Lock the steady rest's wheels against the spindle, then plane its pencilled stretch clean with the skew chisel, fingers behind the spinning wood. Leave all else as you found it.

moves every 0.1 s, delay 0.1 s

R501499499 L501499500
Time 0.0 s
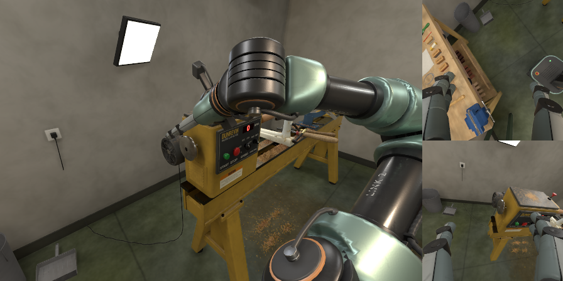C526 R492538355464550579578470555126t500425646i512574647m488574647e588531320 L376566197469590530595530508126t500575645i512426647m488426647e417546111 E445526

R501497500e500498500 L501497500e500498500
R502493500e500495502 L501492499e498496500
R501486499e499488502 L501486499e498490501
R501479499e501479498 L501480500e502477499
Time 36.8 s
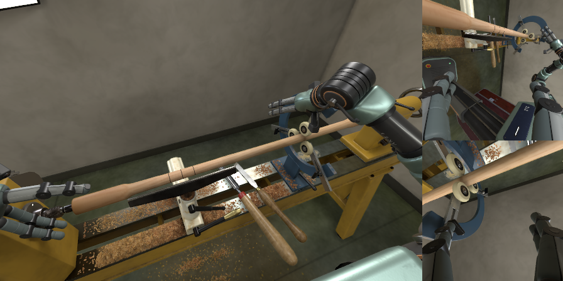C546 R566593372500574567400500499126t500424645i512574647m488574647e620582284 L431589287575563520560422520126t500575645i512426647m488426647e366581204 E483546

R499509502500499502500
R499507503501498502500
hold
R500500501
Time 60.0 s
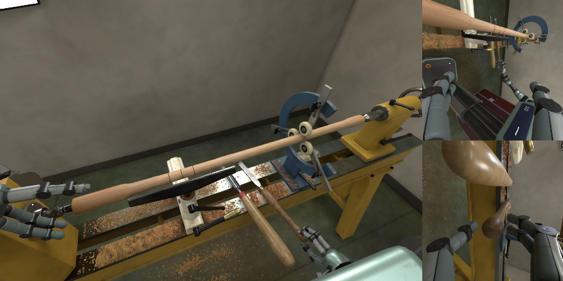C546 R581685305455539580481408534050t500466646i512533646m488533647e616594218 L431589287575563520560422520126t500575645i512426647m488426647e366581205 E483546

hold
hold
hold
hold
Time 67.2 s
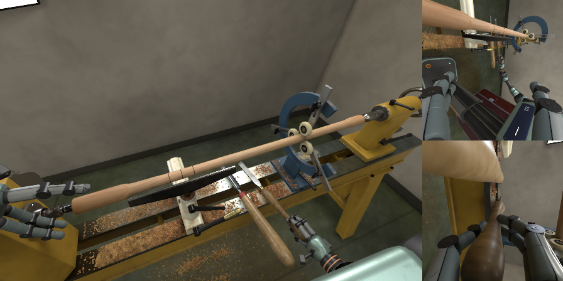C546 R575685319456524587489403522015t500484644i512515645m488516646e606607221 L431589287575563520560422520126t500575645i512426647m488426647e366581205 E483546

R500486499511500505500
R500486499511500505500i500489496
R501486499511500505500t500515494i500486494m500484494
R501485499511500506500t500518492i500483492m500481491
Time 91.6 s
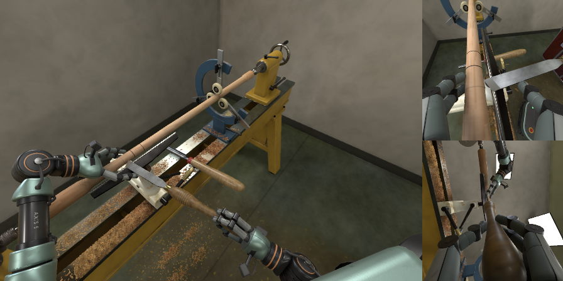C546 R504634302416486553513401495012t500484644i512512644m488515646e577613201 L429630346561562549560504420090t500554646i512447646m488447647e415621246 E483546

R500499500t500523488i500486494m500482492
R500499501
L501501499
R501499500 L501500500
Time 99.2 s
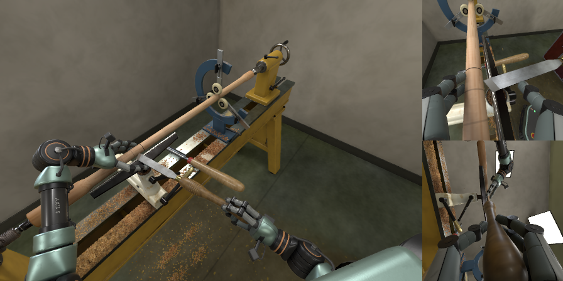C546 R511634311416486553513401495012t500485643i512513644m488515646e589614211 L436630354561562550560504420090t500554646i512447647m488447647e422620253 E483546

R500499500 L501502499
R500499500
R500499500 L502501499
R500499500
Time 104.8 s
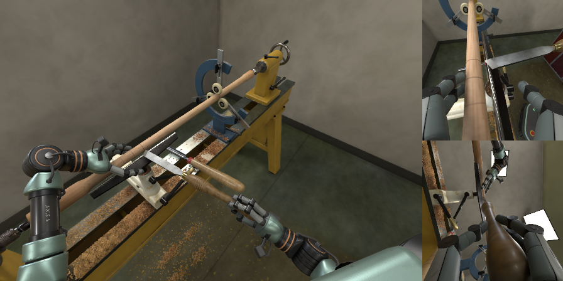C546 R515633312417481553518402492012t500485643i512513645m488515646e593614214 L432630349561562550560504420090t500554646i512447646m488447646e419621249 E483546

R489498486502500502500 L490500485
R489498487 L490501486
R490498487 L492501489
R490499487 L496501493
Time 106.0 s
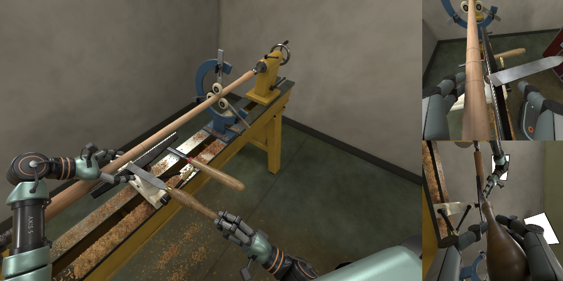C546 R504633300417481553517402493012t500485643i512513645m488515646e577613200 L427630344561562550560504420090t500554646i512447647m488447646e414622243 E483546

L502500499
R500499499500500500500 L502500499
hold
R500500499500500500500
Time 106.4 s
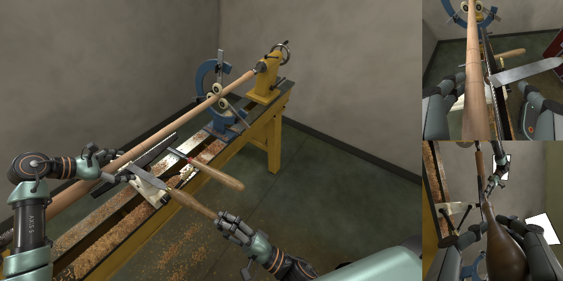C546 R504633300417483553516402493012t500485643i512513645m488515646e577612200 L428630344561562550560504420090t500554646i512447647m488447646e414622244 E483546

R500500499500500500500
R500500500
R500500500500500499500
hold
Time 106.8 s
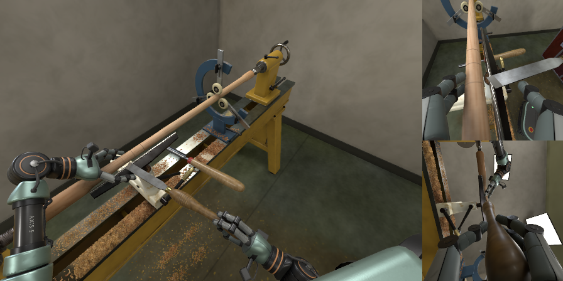C546 R504634300417484553515401494012t500485643i512513645m488515646e577612200 L428630344561562550560504420090t500554646i512447647m488447646e414622244 E483546

R500500499499500499500
hold
hold
Li500505500
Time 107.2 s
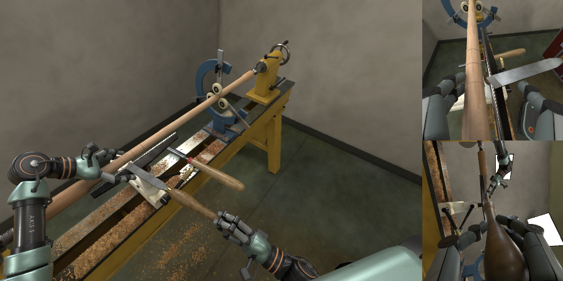C546 R504634300416485553514401495012t500485643i512513645m488515646e577612200 L428630344561562550560504420090t500554646i512447647m488447646e414622244 E483546

hold
hold
R499499501 L502501500
R498499503 L503501501
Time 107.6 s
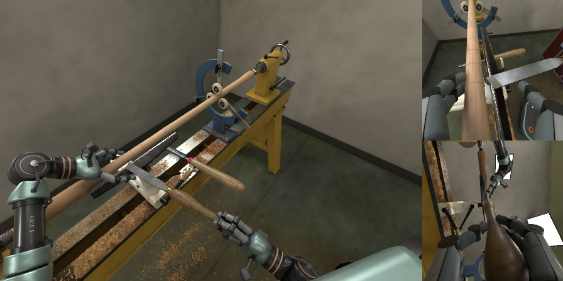C546 R504634300416485553514401495012t500485643i512513645m488515646e577612200 L428630344561562550560504420090t500554646i512447646m488447646e414622244 E483546

R497499503
R498499503
R499499502 L501501499i500504501
L502501499
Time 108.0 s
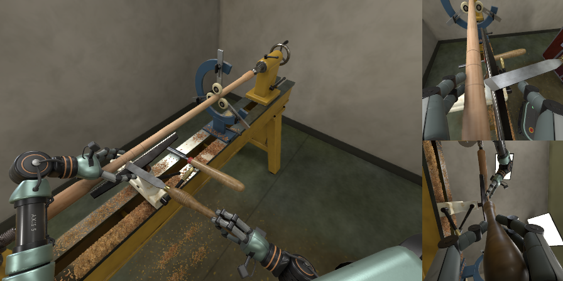C546 R503634302416485553514401495012t500485643i512513645m488515646e576613201 L428630345561562550560504420090t500554646i512447646m488447646e415621245 E483546

hold
R500499501 L501501500
L501501500
R500499501 L502501500
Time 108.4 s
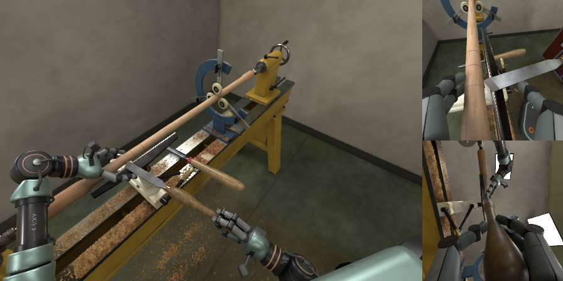C546 R503634302416485553514401495012t500485643i512513645m488515646e576614201 L428630345561562550560504420090t500554646i512447647m488447646e415621245 E483546

Li500505501
R500499501 L502501500
hold
R500499501 L502501500t500501500
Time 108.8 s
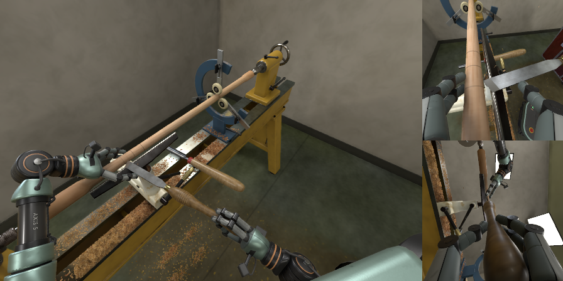C546 R503634302416485553514401495012t500485643i512513645m488515646e577614202 L429630345561562550560504420090t500554646i512447647m488447646e415621245 E483546

hold
R500499501 L502501500
hold
R500499501 L502501500t500500499
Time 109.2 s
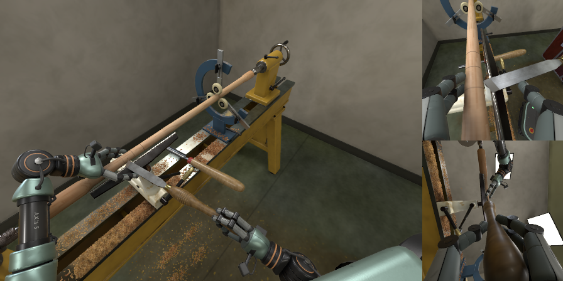C546 R504634303416485553514401495012t500485643i512513645m488515646e577614202 L429630346561562550560504420090t500554646i512447647m488447646e415621246 E483546

hold
R500499501 Li500506501
L501501500
R500499501
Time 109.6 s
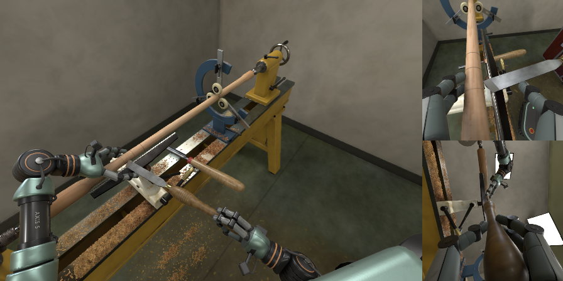C546 R504634303416485553514401495012t500485643i512513645m488515646e578614202 L429630346561562550560504420090t500554645i512447647m488446646e416621246 E483546

L502502500m500502501
R500499501 Li500505500m500501500
Lt500500501
R500499501 L501502500
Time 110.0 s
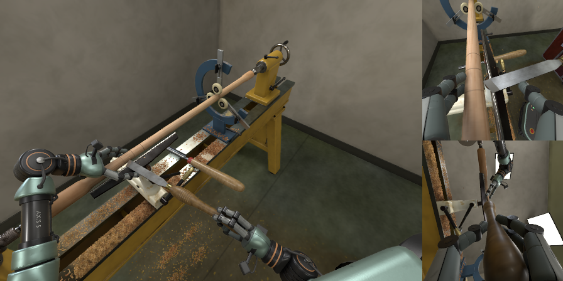C546 R504634303416485553514401495012t500485643i512513645m488515646e578614203 L429630346561562550560505420090t500555645i512447647m488447647e416621246 E483546

R500499501 Lt500499501
R501499501 L502502500
hold
L502502500i500504501
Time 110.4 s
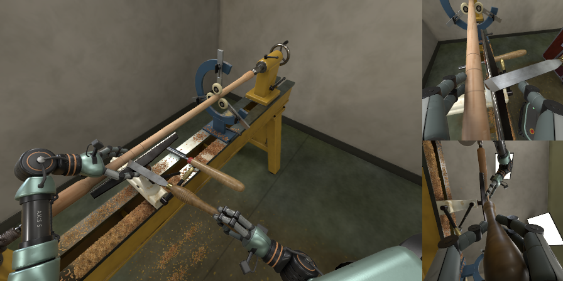C546 R505634304416485553514401495012t500485643i512513645m488515646e579614203 L430630347561562550560505420090t500554646i512448646m488447646e416621247 E483546

R502499500
R503499499 L502501500i500503501
R504499501 L504501502
R505499503 L506501504
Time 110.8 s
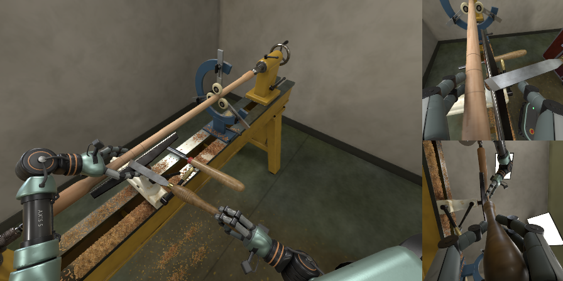C546 R505634304416485553514401495012t500485643i512513645m488515646e580614203 L430630347561562550560504420090t500554646i512447647m488447646e417621247 E483546

R503499504500500499500
R500499503 L503500501
R499499502
L501501499i500505501
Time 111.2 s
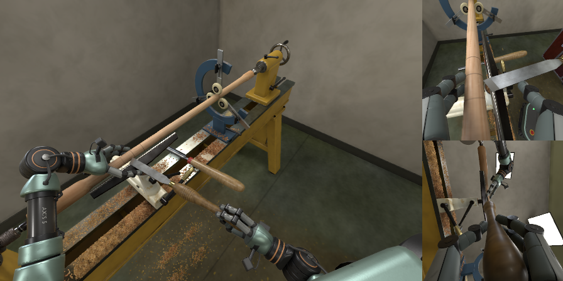C546 R506634305416486553513401495012t500485643i512513645m488515646e582614205 L431630348561562550560504420090t500554646i512446647m488447646e418621248 E483546

hold
R500499501 L501501500
Lt500501500
R500499501 L502501500
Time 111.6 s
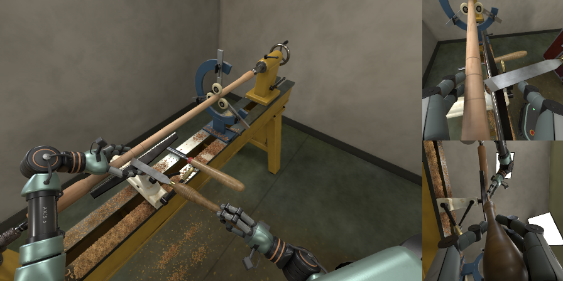C546 R506634306416486553513401495012t500485643i512513645m488515646e582614206 L432630349561562550560504420090t500554646i512447647m488447646e418621249 E483546

R500499501 Lt500500499
L501501500i500506500
L501501500
R500499501
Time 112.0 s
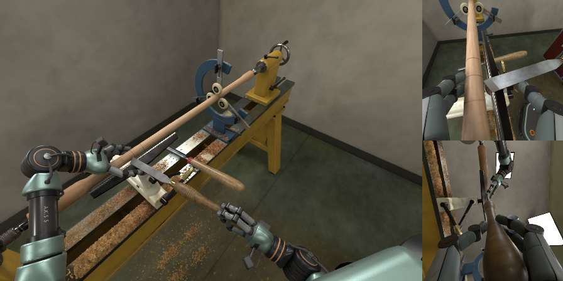C546 R507634306416486553513401495012t500485643i512513645m488515646e583614206 L432630349561562550560504420090t500554645i512447647m488447646e418621249 E483546

L502501499
R500499501
L502502500t500500501
R500499501 Li500504501
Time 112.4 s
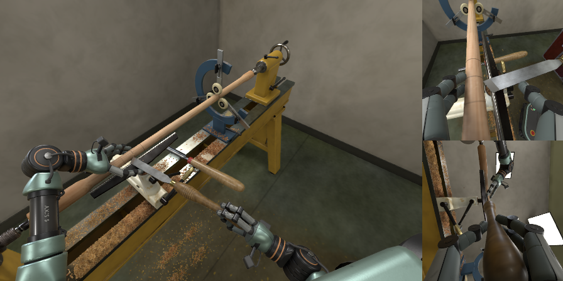C546 R507634307416486553513401495012t500485643i512513645m488515646e583614206 L432630349561562550560505420090t500554645i512448646m488447646e419621249 E483546

hold
R500499501 L502501500
hold
R500499500 Lt500499500
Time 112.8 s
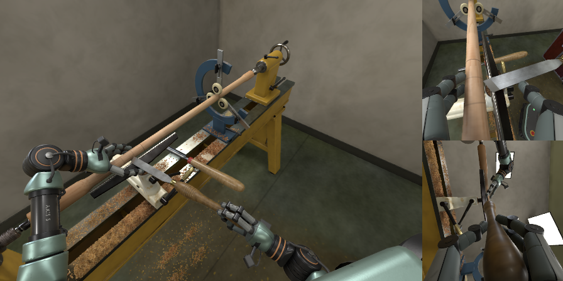C546 R507634307416486553513401495012t500485643i512513645m488515646e584614207 L432630350561562550560504420090t500555646i512447647m488447646e419621250 E483546

R500499500 L501502499m500501501
R500500501
L501501500
R500499500 Lm500501500
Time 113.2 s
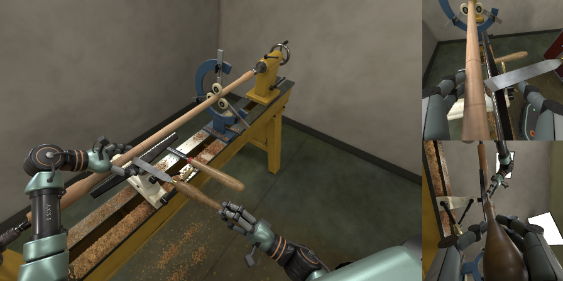C546 R508634307416486553513401495012t500485643i512513645m488515646e584614207 L433630350561562550560504420090t500554646i512447647m488447647e419621250 E483546

R500499500 L502501500
R500499501
hold
R500499500 L501502499
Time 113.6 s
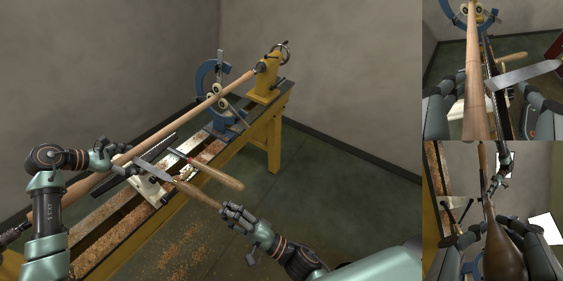C546 R508634308416486553513401495012t500485643i512513645m488515646e585614208 L433630350561562550560504420090t500554646i512447647m488446647e420621250 E483546

R501499499 L501502500
R503499498 L501502500
hold
hold
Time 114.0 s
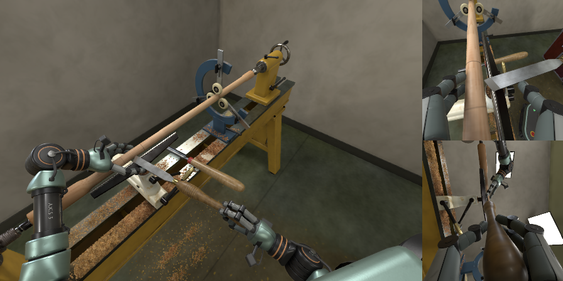C546 R509634307416486553513401495012t500485643i512513645m488515646e586614208 L433630351561562550560504420090t500554646i512447647m488447647e420620250 E483546

hold
hold
hold
R503499502 L503501501
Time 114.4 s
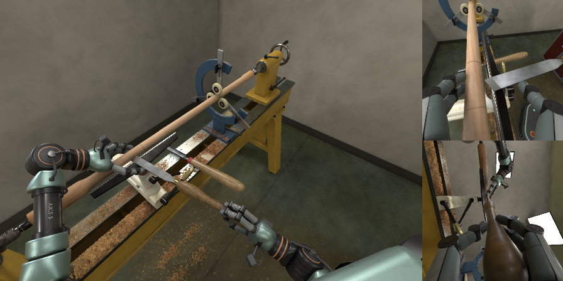C546 R509634307416486553513401495012t500485643i512513645m488515646e586614207 L433630351561562550560504420090t500554646i512447647m488447647e420620250 E483546

R504499504 L506501503
R503499505 L506501503
R500500504 Li500504501
hold
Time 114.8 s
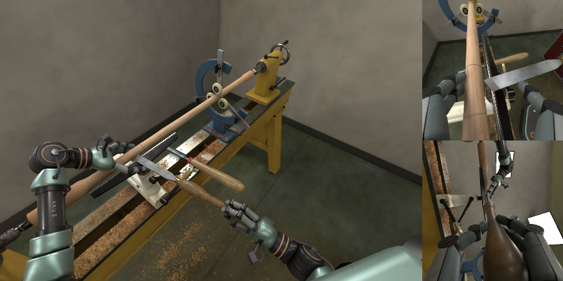C546 R510634309416486553513401495012t500485643i512513645m488515646e588614209 L435630352561562550560504420090t500554646i512447647m488447647e421620251 E483546

L501502499
R499498500
L501501500
R500499501
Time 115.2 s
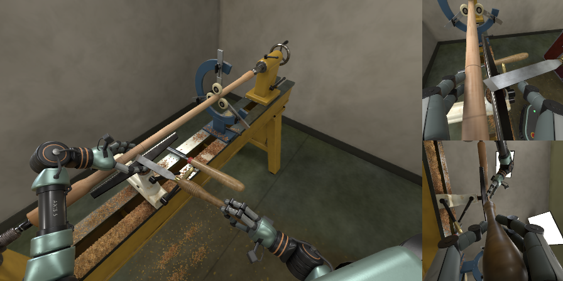C546 R510634309416486553513401495012t500485643i512513644m488515646e587614210 L435630352561562550560504420090t500554646i512446647m488446647e422620252 E483546

R500499501 Li500506500
R500499501 L501501499t500501500
L502501499
R500499500 Lm500502500
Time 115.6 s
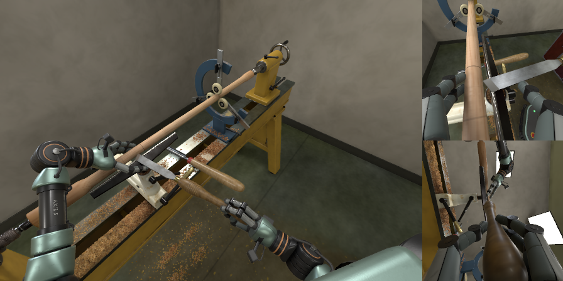C546 R510634310416486553513401495012t500485643i512513644m488515646e588615210 L435630353561562550560504420090t500554646i512447646m488446647e422620252 E483546

L501502500
R500499501 L501502500
Li500505501
R500498501 L502502499t500499500
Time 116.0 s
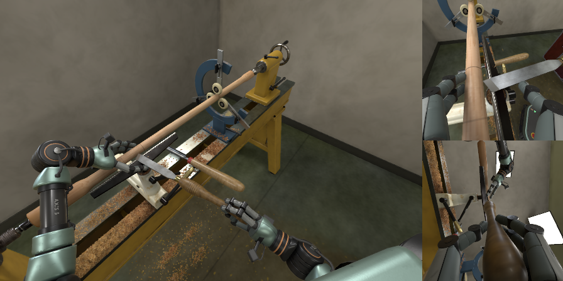C546 R510634310416486553513401495012t500485643i512513644m488515646e588615211 L435630353561562550560504420091t500555646i512447646m488447646e422620253 E483546

Lm500502500
R500499500 L501502499
R500499500 L501502500
R500499501
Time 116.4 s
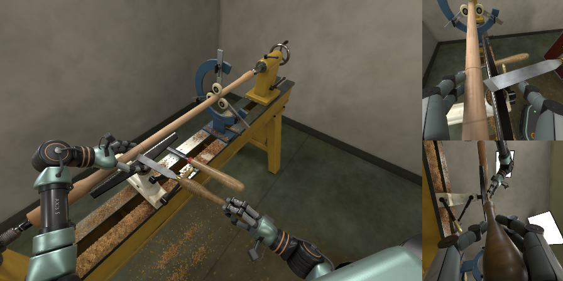C546 R510634310416486553513401495012t500485643i512513644m488515646e589615211 L436630353561562550560505420090t500554646i512447646m488447646e422620253 E483546

L502501499
R500499500 L502501499i500505501m500502500
R500499500
R500499500 L502502499
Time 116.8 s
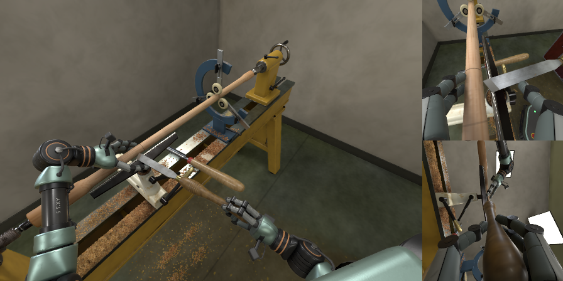C546 R511634311416486553513401495012t500485643i512513644m488515646e589615211 L436630354561562550560504420090t500554646i512447646m488447646e423620253 E483546

R500499500
R500499500 L502501500m500502501
R500499500
R500499501
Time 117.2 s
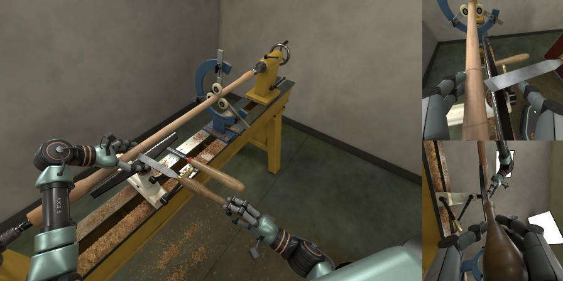C546 R511634311416486553513401495012t500485643i512513644m488515646e590615212 L436630354561562550560504420090t500554646i512447647m488447646e423620253 E483546

L502502499
R502499499
R503499498 L502502500i500504501
R504499500499500500500 L503502502m500503500
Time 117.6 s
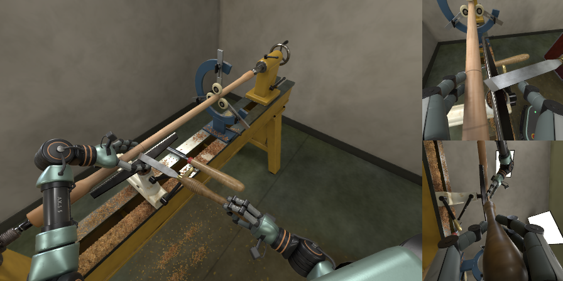C546 R512634311416486553513401495012t500485643i512513644m488515646e590614212 L437630354561562550560505420090t500554646i512447647m488447647e423620254 E483546

R505499503 L505501503
R503499504 L505501502
R500499503 L503501501
R499499501 Lm500502500
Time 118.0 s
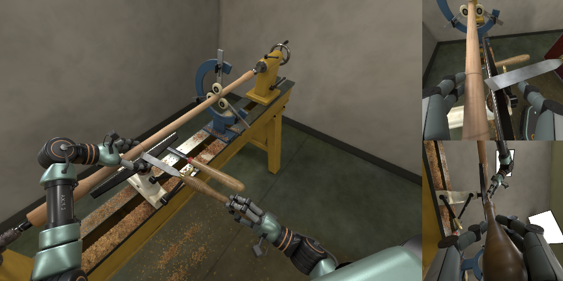C546 R513634312416487553513401495012t500485643i512513644m488515646e593614213 L438630356561562550560504420090t500554646i512446647m488447647e425619255 E483546

R499499500 L501501499
R500499500 L502501499i500505500
hold
R500499501 Li500506500m500502500
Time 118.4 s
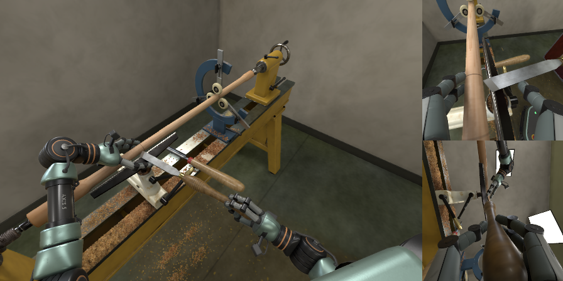C546 R513634313416487553513401495012t500485643i512513644m488515646e592614214 L438630356561562550560504420090t500554646i512447647m488447647e425619255 E483546

R500499501 L502501500
hold
R500499500 Li500505501
R500499501 L501502499
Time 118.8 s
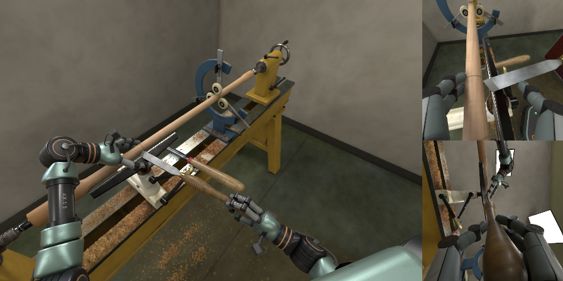C546 R513634313416487553513401496012t500485643i512513644m488515646e593614214 L438630356561562550560505420090t500554646i512448646m488447646e425619255 E483546

L502502499
L502502500
R500499500
hold
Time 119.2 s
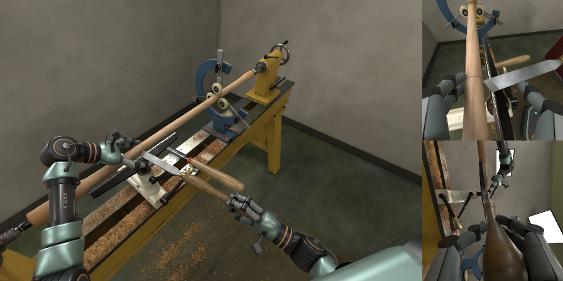C546 R513634314416487553513401495012t500485643i512513644m488515646e593614215 L439630357561562550560505420090t500554646i512447646m488447646e425619256 E483546

R500499501 L501502499
L502502499
R500499500 Li500505501
R500499500 L501502499
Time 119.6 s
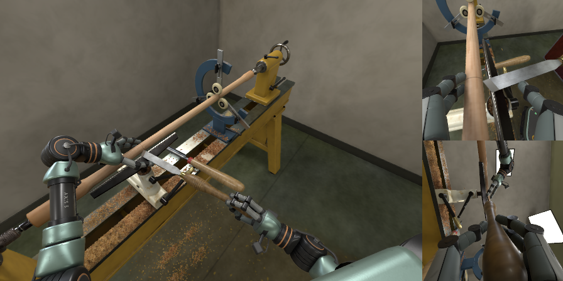C546 R514634314416487553513401495012t500485643i512513644m488515646e593614215 L439630357561562550560505420090t500554646i512447646m488446646e426619256 E483546

R500499501 L501502500
Li500505501
R500499500 Lm500503501
R500499500 L501502499
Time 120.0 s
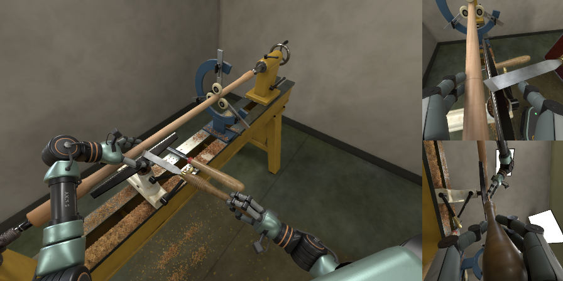C546 R514634315416487553513401496012t500485643i512513644m488515646e594614216 L439630357561562550560505420090t500554646i512447647m488447646e426618256 E483546

R500499500 L502502499
L502502499m500503500
R500499501
L501502500i500504501
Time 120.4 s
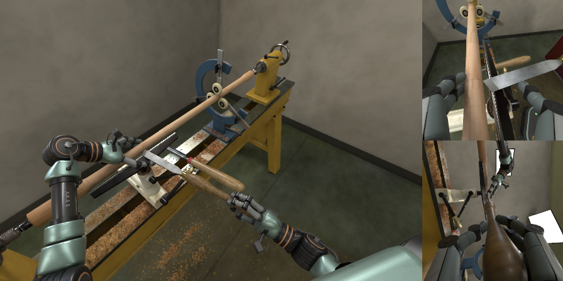C546 R514634315416487553513401496012t500485643i512513644m488515646e594614216 L440630358561562550560505420090t500554646i512447647m488447647e426618256 E483546

R501499500 L502502500
R503499498 Lm500503500
R505499496
Li500505500
